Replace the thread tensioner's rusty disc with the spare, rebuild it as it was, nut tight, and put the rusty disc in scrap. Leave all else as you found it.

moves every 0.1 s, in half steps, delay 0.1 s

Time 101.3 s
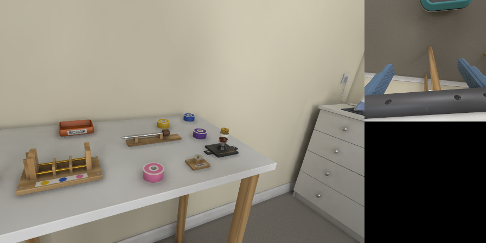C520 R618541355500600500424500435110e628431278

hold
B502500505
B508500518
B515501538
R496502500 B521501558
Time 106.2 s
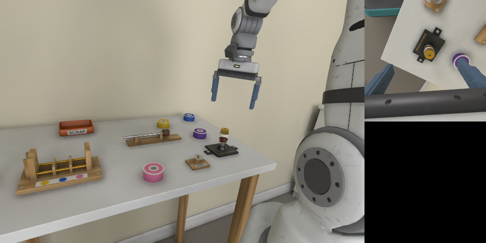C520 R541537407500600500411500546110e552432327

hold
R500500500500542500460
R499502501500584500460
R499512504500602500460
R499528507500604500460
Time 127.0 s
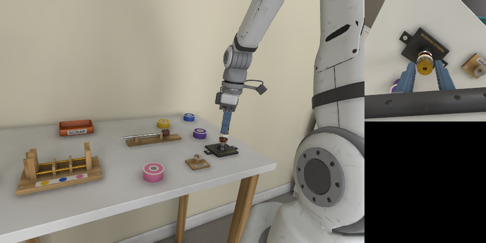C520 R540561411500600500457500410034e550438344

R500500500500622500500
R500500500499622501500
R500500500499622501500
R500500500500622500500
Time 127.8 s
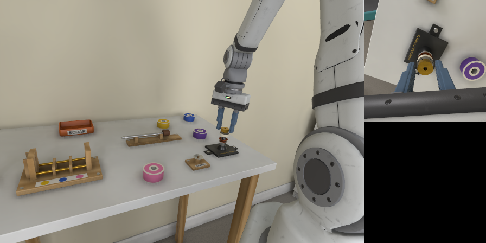C520 R540561411500600500422500562034e550438344

R500500500500622500500
R500500500500622500500
R500500500500622500500
R500500500500596500466
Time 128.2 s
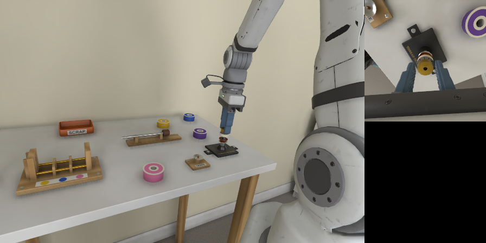C520 R540561411500600500500500600034e550438344

R500500500500548500500
hold
hold
R500498500500472500500
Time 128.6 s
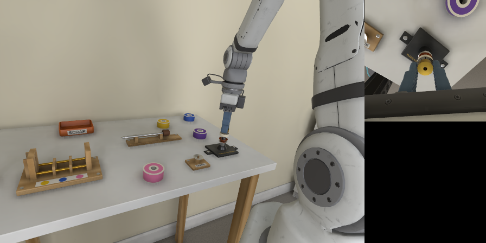C520 R540561411500600500532500595025e550438344

R500498500500426500500
R500498500500390500500
R500498500500378500500
R500498500500378500500
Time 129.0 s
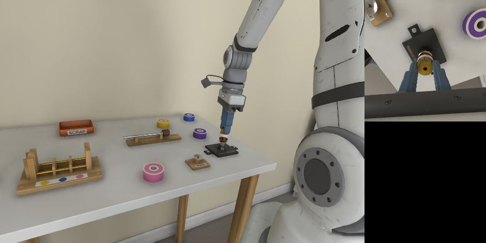C520 R540561411500600500486500599025e550438344

R500498500500378500500
R500498500500378500500
R500498500500378500500
R500498500500378500500
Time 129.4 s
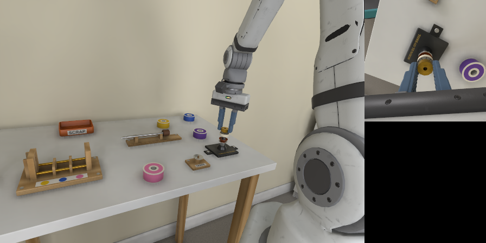C520 R540561411500600500409500541025e550438344

R500498500500378500500
R500498500500378500500
R500498500500378500500
R500498500500376500500
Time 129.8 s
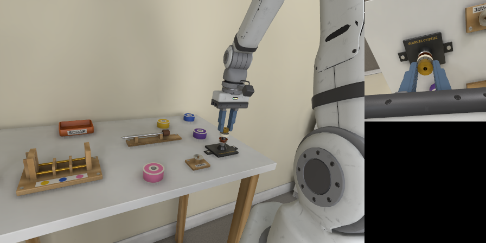C520 R540561411500600500411500454025e550438344

R500498500500376500500
R500498500500378500500
R500498500500378500500
R500498500500378500500
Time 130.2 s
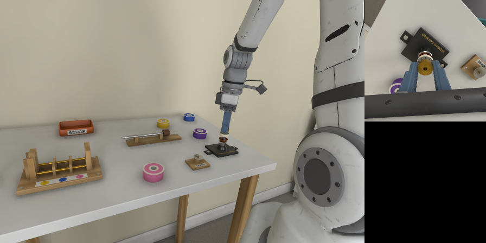C520 R540561411500600500481500402025e550438344

R500498500500378500500
R500498500500378500500
R500498500500378500500
R500498500500378500500
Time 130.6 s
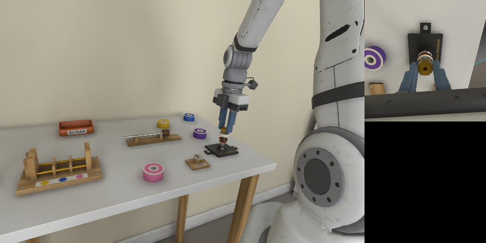C520 R540561411500600500556500417025e550438344

R500498500500376500500
R500498500500404500500
R500498500500452500500
hold
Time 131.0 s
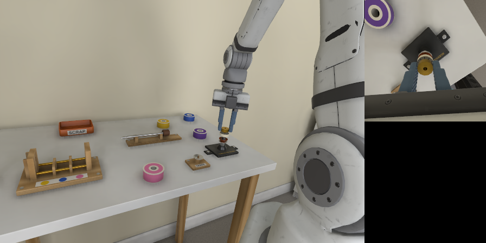C520 R540561411500600500599500485025e550438344

hold
hold
R500498500500500500510
R500498500500500500509
hold
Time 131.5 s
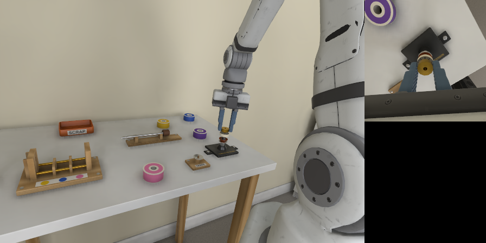C520 R540560411500600500600500491027e550438344

hold
R501500499500528500500
R500500497500574500500
R499500499500608500500
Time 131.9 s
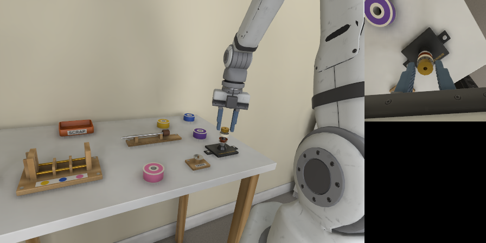C520 R540560411500600500599500484034e550438344

R500500500500620500500
R500500500500624500500
R500500500500624500500
R500500500500622500500
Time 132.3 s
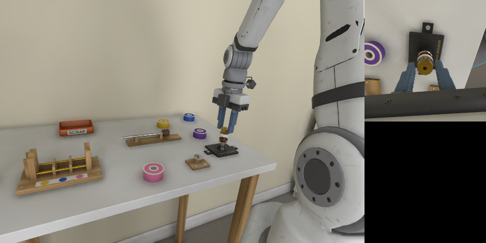C520 R540560411500600500554500416034e550438344

R500500500500622500500
R500500500500622500500
R500500500500622500500
R500500500500622500500
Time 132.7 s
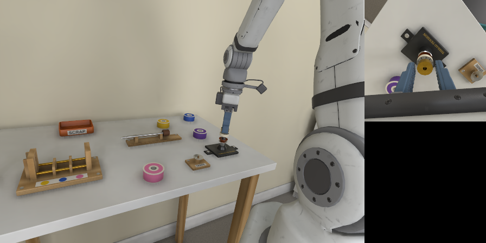C520 R540560411500600500468500405034e550438344

R500500500499622501500
R500498500499622501500
R500498500500622500500
R500500500500622500500
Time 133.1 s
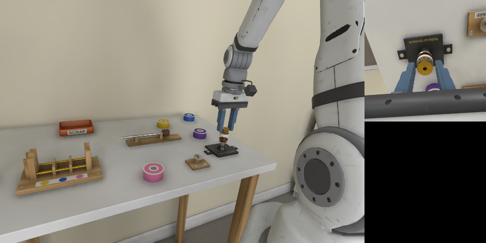C520 R540560411500600500406500466034e550438344

R500500500500622500500
R500500500500624500500
R500500500500624500500
R500500500500622500500
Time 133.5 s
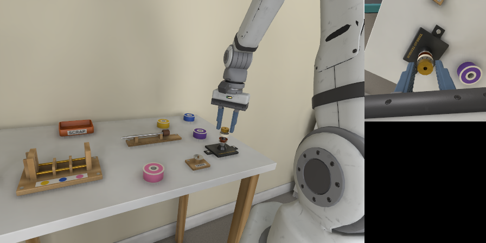C520 R540560411500600500415500553034e550438344

R500500500500622500500
R500500500500622500500
R500500500500622500500
R500500500500596500466
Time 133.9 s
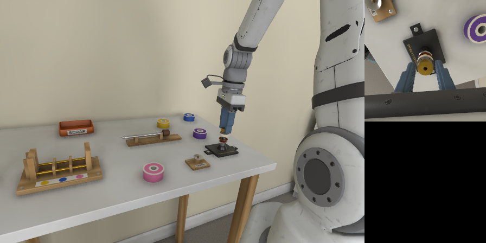C520 R540560411500600500489500599034e550438344

R500498500500548500500
hold
hold
hold
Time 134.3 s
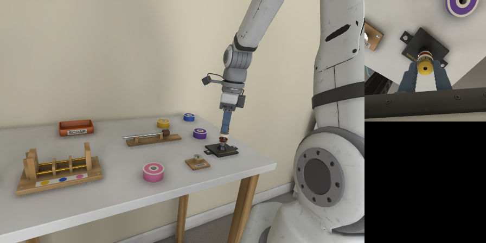C520 R540560411500600500532500595027e550438344

hold
R500500500500474500500
R500500500500426500500
R500500500500390500500
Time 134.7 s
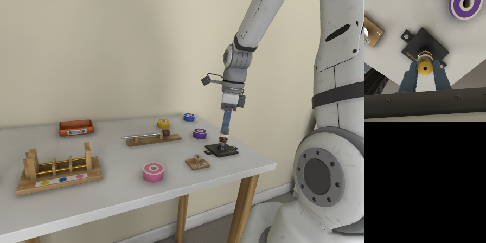C520 R540560411500600500518500598026e550438344

R500500500500378500500
R500500500500378500500
R500500500500378500500
R500500500500378500500
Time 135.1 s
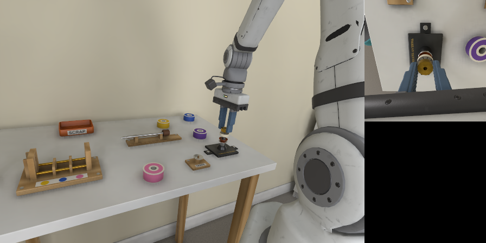C520 R540560411500600500435500576026e550438344

R500500500500378500500
R500500500500378500500
R500500500500378500500
R500500500500378500500
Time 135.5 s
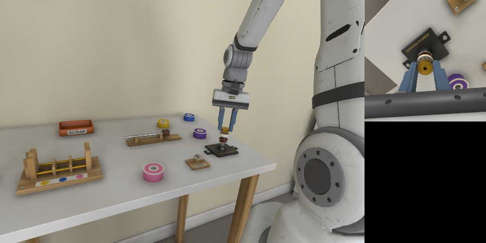C520 R540560411500600500400500497026e550438344

R500500500500376500500
R500500500500376500500
R500500500500378500500
R500500500500378500500
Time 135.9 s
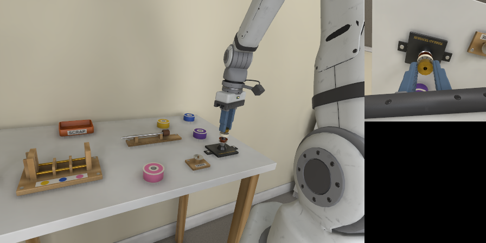C520 R540560411500600500440500420026e550438344

R500500500500378500500
R500500500500378500500
R499500499500378500500
R499498499500378500500
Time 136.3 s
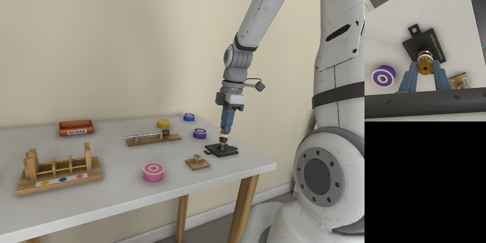C520 R540560411500600500525500403026e550438344

R499496499500378500500
R499494499500376500500
R499492499500376500500
R500492500500404500500
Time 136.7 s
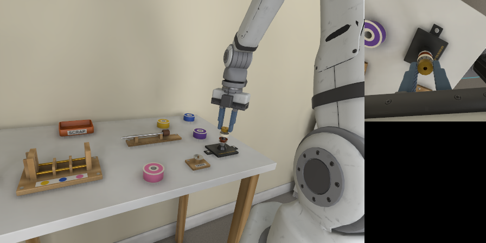C520 R540560411500600500592500460026e550438344

R500496500500452500500
hold
hold
hold
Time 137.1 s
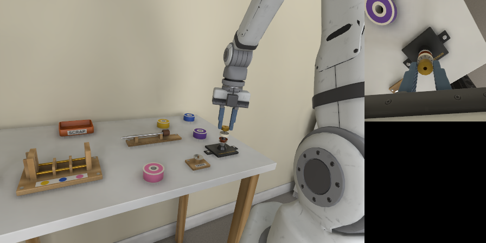C520 R540559411500600500600500492026e550438343

R500486500500498500500
R494474500500496500500
R476476500500496500500
R453490501500494500500
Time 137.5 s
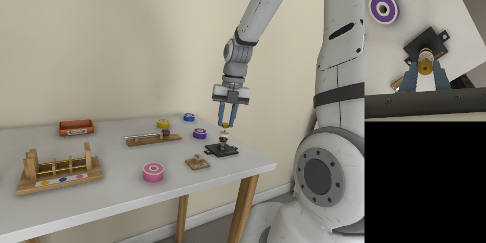C520 R539556411500600500600500493026e550437341

R425516503500494500500
R407542503500494500500
R407568503500494500500
R422582503499496501500
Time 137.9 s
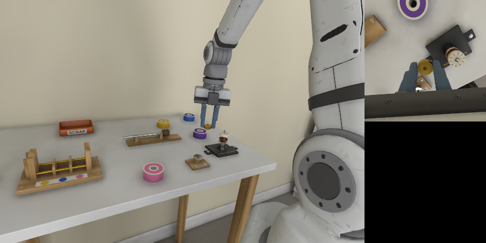C520 R523561411501600500600499498026e544439344

R453578501500496503500
R479564500501494501500
R496542499
R500526500500500500514
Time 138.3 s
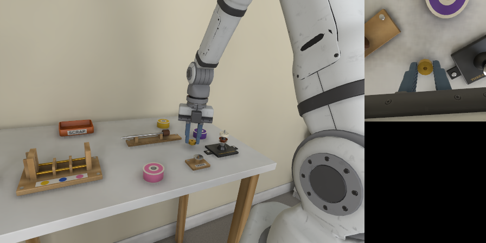C520 R514576412500600500600500502026e536446355

hold
R500504500
hold
hold
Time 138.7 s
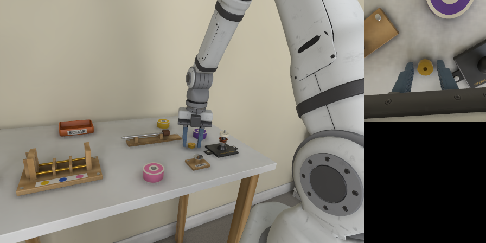C520 R514578412500600500600500501040e535447357

hold
R501486499
R503468500500500500504
R511442499500504500500
R525422498500510500500
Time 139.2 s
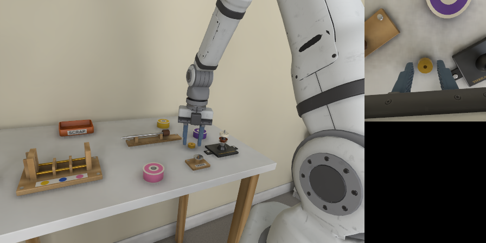C520 R514575412500600500600500501040e536446355

R552418498500512500500
R576428498500512500500
R591454497500512500500
R589478496500512500500
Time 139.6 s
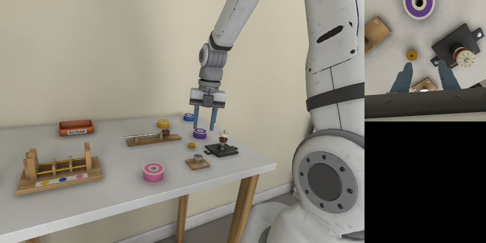C520 R524559411500600500600500493044e544439345

R571496498499512499500
R547508499499512499500
R523526499499512499500
R508538499500512500500
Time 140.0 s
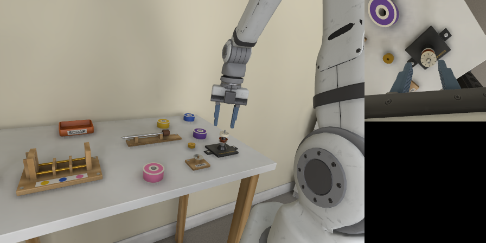C520 R539557411500600500599500484044e550437342

R500534500
R499522499
R500510500
hold
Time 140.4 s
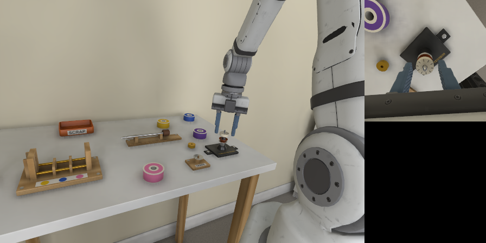C520 R540564411500600500598500479044e550439346

hold
R499498499500500500482
hold
R500500500
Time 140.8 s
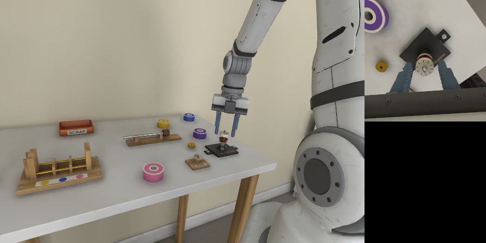C520 R540564411500600500598500479044e549439347

hold
R500500500500500500493
hold
R500498500
R500488500
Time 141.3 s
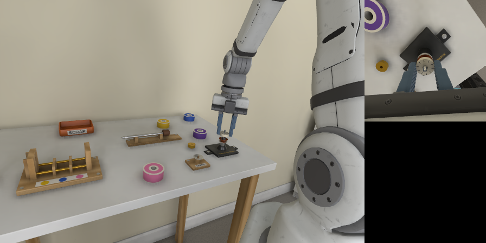C520 R540564411500600500598500479029e549439347

R500476500
R500470500
R500472500
R500484500
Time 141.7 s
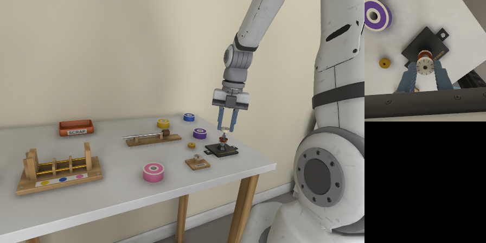C520 R540559411500600500598500479029e550438344

hold
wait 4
R500502500
hold
hold
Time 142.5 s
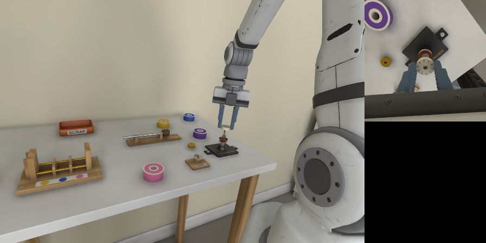C520 R540558411500600500598500479029e550437343

hold
R502498513500502500500
R505500528500504500500
R512502553500504500500
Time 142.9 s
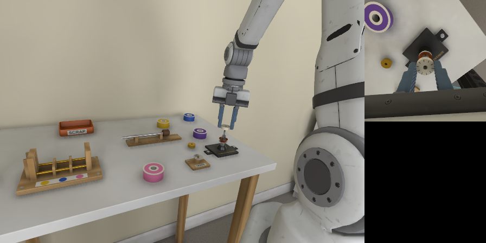C520 R540558413500600500598500478029e550438343

R517506571
R519522584501504499500
R519542584
R514560569500504500500
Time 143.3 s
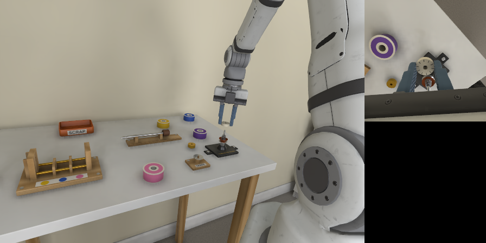C520 R544562428500600500597500476029e551443354

R511570547501504501500
R506566524503504500500
R502552507501504499500
R499534499500502500500
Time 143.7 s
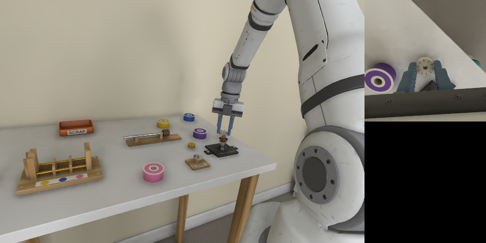C520 R546575437500600500596500473029e551453368

R499520499500500500515
R500508500
hold
hold
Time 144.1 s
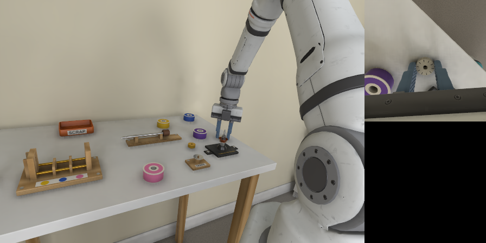C520 R546579437500600500596500473030e551455371

hold
hold
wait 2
R500486500
R500466497500500500487
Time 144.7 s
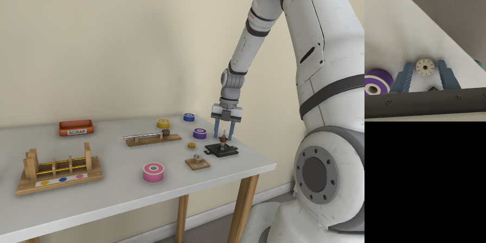C520 R546579436500600500596500473044e551455371

R498436485500498500500
R492414466500496500500
R485412439500496500500
R480428413500496500500
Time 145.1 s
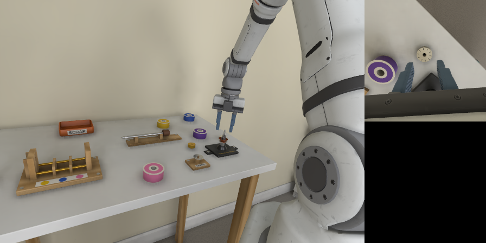C520 R545567433500600500597500474035e551448362

R480456408499496501500
R482484415499496501500
R487506443497496500500
R494520471499496499500
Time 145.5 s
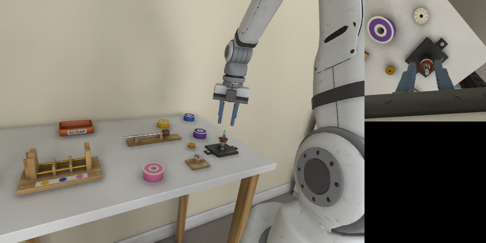C520 R541557415500600500597500477031e550438345

R498538490
R500550497500498500500
R500542500
R500526500500500500479
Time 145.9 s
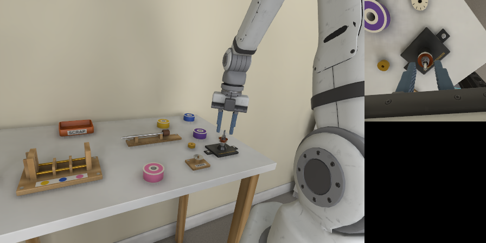C520 R540564411500600500598500479031e549439347

R501512499
hold
R500500500
R499498501500500500494
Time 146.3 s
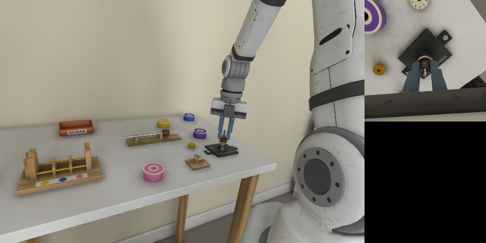C520 R540568411500600500598500479015e549440349

hold
R500498500500500500495
R501490499
R500480500
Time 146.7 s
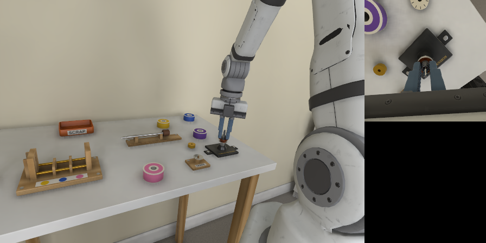C520 R540567411500600500598500479014e549440349

R500464500
R500456500
R500462500
R500474500
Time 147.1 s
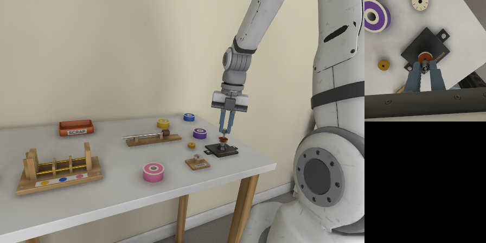C520 R540561411500600500598500479014e550438344

R500488500
hold
hold
hold
R484500497500492500500
